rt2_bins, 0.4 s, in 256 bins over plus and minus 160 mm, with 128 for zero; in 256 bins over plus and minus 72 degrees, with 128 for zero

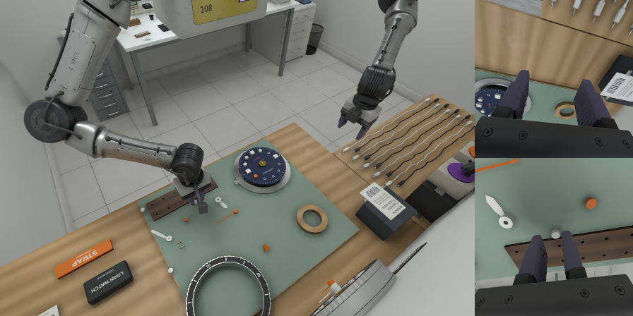R 326 -275 70, 0 0 -100, -1 -100 0, 23. L 450 248 191, 0 1 -100, 100 9 0, 60. Base. Camera 736 -409 756, -52 37 -77, 56 83 2

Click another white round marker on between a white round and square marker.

0 128 128 105 128 128 128 194 128 128 128 128 128 128 92 128 128 128
